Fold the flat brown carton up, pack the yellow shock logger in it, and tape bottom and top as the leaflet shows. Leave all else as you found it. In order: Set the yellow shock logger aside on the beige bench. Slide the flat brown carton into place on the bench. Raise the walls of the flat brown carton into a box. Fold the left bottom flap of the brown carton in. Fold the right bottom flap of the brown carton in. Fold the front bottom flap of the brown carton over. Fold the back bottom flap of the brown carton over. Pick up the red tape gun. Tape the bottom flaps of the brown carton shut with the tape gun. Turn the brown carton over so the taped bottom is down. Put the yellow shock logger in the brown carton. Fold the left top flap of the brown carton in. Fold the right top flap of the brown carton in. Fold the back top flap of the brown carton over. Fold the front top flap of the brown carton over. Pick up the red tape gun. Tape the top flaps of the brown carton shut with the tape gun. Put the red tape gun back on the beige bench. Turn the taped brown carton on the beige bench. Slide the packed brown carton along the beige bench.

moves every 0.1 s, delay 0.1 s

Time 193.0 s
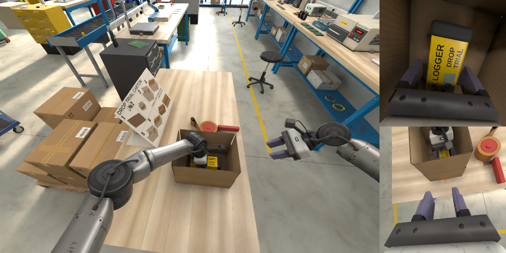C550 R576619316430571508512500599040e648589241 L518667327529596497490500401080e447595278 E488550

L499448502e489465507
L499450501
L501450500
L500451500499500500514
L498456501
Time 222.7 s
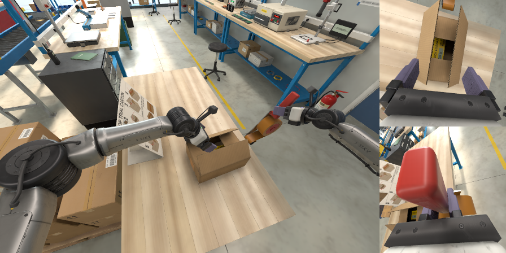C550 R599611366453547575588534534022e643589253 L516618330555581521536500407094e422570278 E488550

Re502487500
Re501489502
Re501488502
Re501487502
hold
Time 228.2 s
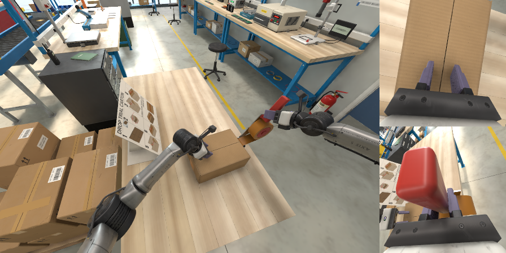C550 R588613362453547575588536533022e643572256 L519647332555581521536500407038e439625263 E488550

R492479497501500500500
R486479494502500496500
R482482493502499495500
R481487492502499495500
R479493492502500494500e498496503
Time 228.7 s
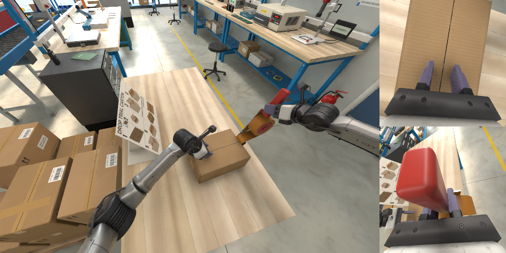C550 R582603360456548576590528534022e644569255 L519647332555581521536500407038e439625263 E488550

R477497491502500495500e496497507
R478499492502500495500e496499507
R481499492502500496500e497499505
R482500492501500496500
R482500493501500496500
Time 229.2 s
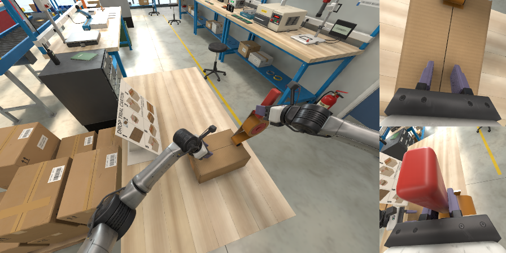C550 R571600356460549578592520534022e642568258 L519646332555581521536500407038e439625263 E488550

R481500493501500496500
R481500492501500496500
R478500491502500496500
R475500490501499496500
R473500490501499496500
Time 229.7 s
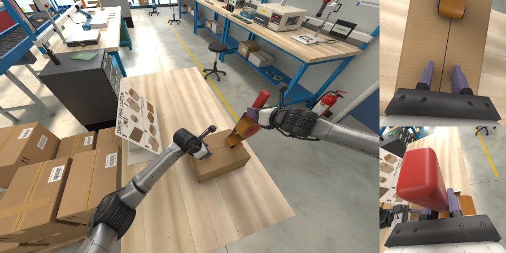C550 R560599352463549579593514535022e639568262 L519646332555581521536500407038e439625263 E488550

R475499490502500496500
R484500493
R494501498
hold
hold
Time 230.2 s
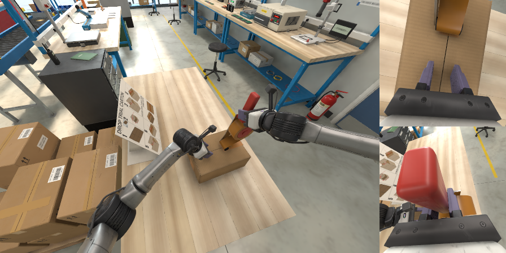C550 R551599349465550579593511535022e636568267 L519646332555581521536500407038e439625263 E488550

L500494494500499500540
L503485488501497499462
L522485483508491491500e502519485
L541493481515484482500e514537470
L551496478518481476500e526545459
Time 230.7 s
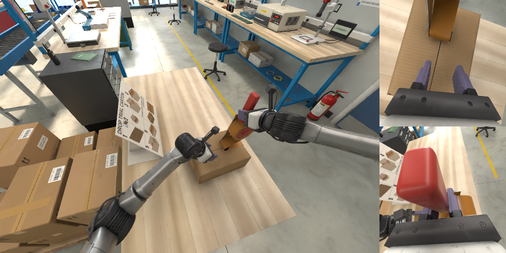C550 R551599349464549579593511535022e636568267 L523642328557577528542502409049e439628261 E488550

L548495480518482477500
L533499490512488485500
L519504499
L511507505
L510508504
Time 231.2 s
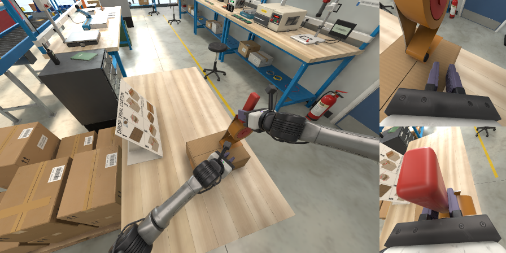C550 R551599349464549579593511535022e636568267 L543642321566548559564506424014e452645245 E488550

L507511501
L502512500
L499508500
hold
hold
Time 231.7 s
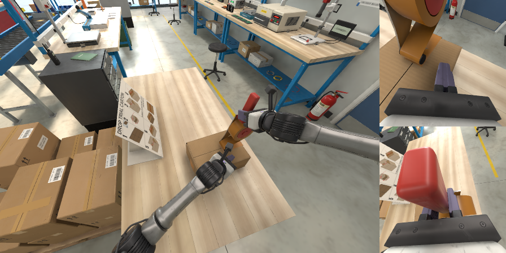C550 R551599349464550579593511535022e636568267 L546645322566546559564506423000e454645244 E488550

hold
R492500496501500497500
R484499493502499495500
R479499492502499494500e488494514
R477499491502499494500
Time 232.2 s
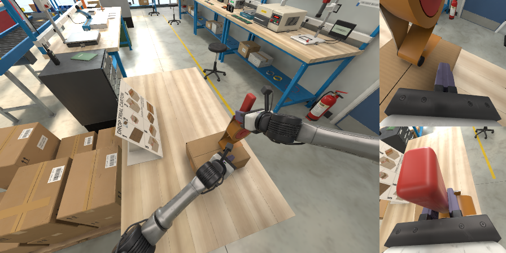C550 R547599347466550580593506536022e634568269 L546645322566546559564506423000e454645244 E488550

R470499488503499492500
R462499484504499490500
R457499482505499488500e467493531
R456500482505498488500e460492532
R456502482505498488500e457491531
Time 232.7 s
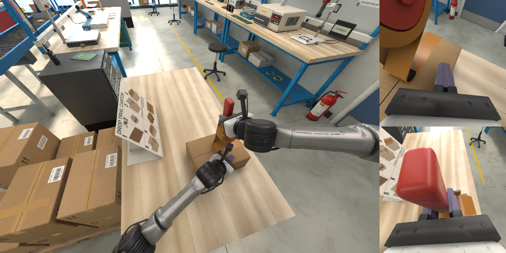C550 R529597340474549583592487537022e622565281 L546645322566546559564506423000e454645244 E488550

R457503482505499488500e451492530
R454504480505499487500e444491529
R449506478506499486500e437494529
R448508477507499485500e429494525
R448510477507498485500
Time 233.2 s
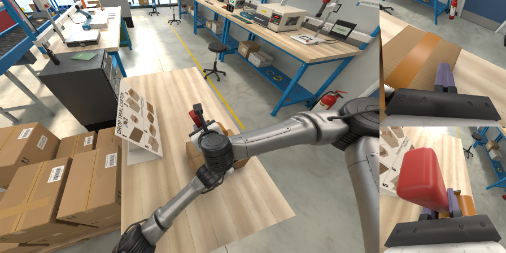C550 R505599330486545588584458535022e594560298 L546645322566546559564506423000e454645244 E488550

R450512478506498485500e424491511
R451513478506498486500e419478502
R452515478506498486500e415471492
R455516478506499486500e420477486
R460514480505499489500e430486482
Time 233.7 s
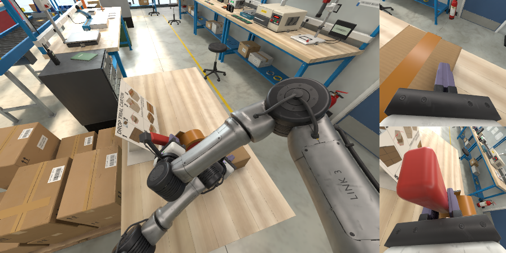C550 R479606319496536593566431530022e552550302 L546645322566546559564506423000e454645244 E488550

R467511484504499492500e447494483
R476511489502500496500e466504489
R485511494
R493511497
R500510500
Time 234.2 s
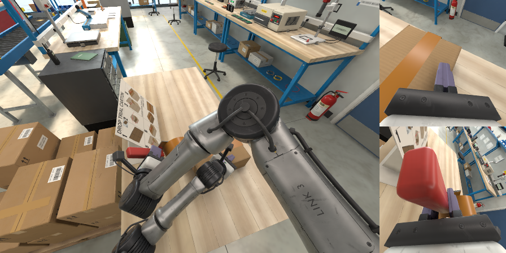C550 R465612313499532595559423526022e527549295 L546645322566546559564506423000e454645244 E488550

R507507502
R511504504
R508507503
R504511501501500497500
R502514500
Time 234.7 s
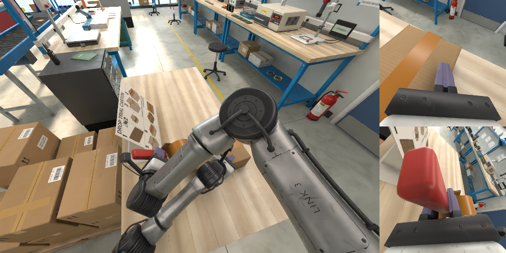C550 R468617314498533595560425527022e528552297 L546645322566546559564506423000e454645244 E488550

R503515500
R503515501
R504512501501500498500
R512500505498501503500
R520488510495501509500
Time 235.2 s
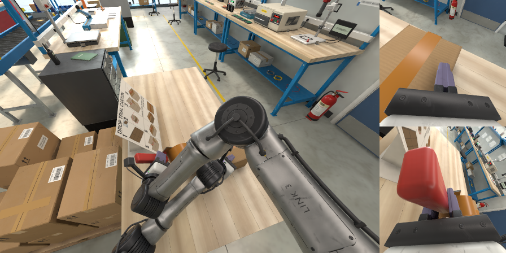C550 R468624314498533594561426528022e527557297 L546645322566546559564506423000e454645244 E488550

R525483513494502512500
R526483513495502513500e541488508
R527486513495502512500e542489506
R524488511495501510500e539492504
R505492503498501503500e510495500
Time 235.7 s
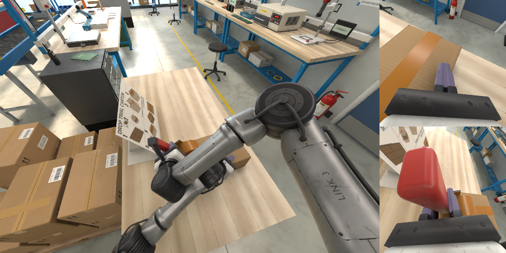C550 R480616320489544589581452534022e549553302 L546645322566546559564506423000e454645244 E488550

R484495494502501496500e476497496
R470495489504501493500e462498494
R468495488502501495500e466500494
R481497492e480500496
R495498496501500499500e492499498
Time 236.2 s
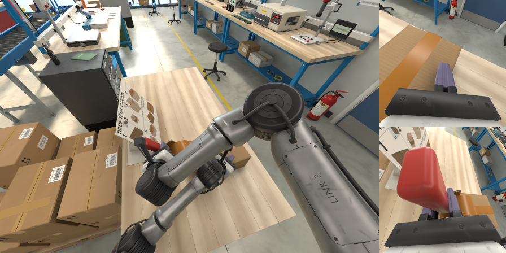C550 R470613317493543590579448531022e541552301 L546645322566546559564506423000e454645244 E488550

Re500499500
R500500500
R499497500
R501483500
R506467501
